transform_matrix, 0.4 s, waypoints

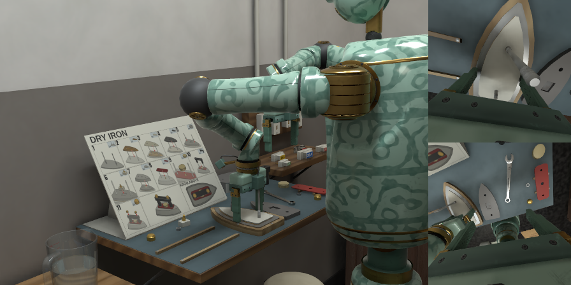R 343 -125 195, -1 1 -100, -29 -96 0, 110. L 370 51 33, 1 0 -100, -18 -98 0, 93. Base. Camera -249 1285 525, 49 -84 -21, -87 -50 -3
right matrix: 0.958 -0.286 -0.013 0.343 -0.286 -0.958 0.006 -0.125 -0.014 -0.002 -1.000 0.195; gripper: 0.110
left matrix: 0.983 -0.183 0.006 0.370 -0.183 -0.983 0.000 0.051 0.006 -0.001 -1.000 0.033; gripper: 0.093
base: 0.000 0.000 0.000

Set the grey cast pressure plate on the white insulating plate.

right matrix: 0.958 -0.285 -0.013 0.344 -0.285 -0.959 0.004 -0.125 -0.014 -0.001 -1.000 0.196
left matrix: 0.985 -0.170 0.007 0.370 -0.170 -0.985 -0.001 0.052 0.007 0.000 -1.000 0.049
